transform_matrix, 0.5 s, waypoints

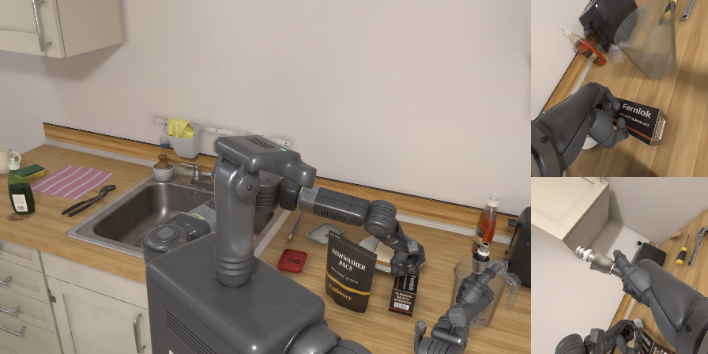R 466 -207 252, 65 71 26, 73 -69 7, 0, tips 64 96 78, 23 43 57, 5 42 52, -12 41 47, -28 39 50. L 578 -40 78, 1 1 -100, -95 32 -1, 8, tips 17 -31 106, 18 -64 107, 6 -43 74, -10 -40 66, -21 -39 59. Base. Camera -418 -475 865, 64 62 -45, 70 -71 2
right matrix: -0.227 0.726 0.650 0.466 -0.148 -0.685 0.713 -0.207 0.963 0.066 0.263 0.252; gripper: 0.000; thumb: 0.064 0.096 0.078; index: 0.023 0.043 0.057; middle: 0.005 0.042 0.052; ring: -0.012 0.041 0.047; little: -0.028 0.039 0.050
left matrix: -0.319 -0.948 0.009 0.578 -0.948 0.319 0.006 -0.040 -0.008 -0.007 -1.000 0.078; gripper: 0.008; thumb: 0.017 -0.031 0.106; index: 0.018 -0.064 0.107; middle: 0.006 -0.043 0.074; ring: -0.010 -0.040 0.066; little: -0.021 -0.039 0.059
base: 0.000 0.000 0.000

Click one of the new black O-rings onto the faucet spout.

right matrix: -0.218 0.726 0.653 0.466 -0.140 -0.685 0.715 -0.206 0.966 0.065 0.251 0.252; thumb: 0.065 0.095 0.079; index: 0.023 0.045 0.056; middle: 0.005 0.045 0.052; ring: -0.012 0.043 0.046; little: -0.029 0.040 0.049
left matrix: -0.319 -0.948 0.009 0.581 -0.948 0.319 0.006 -0.038 -0.008 -0.007 -1.000 0.071; index: 0.017 -0.064 0.107
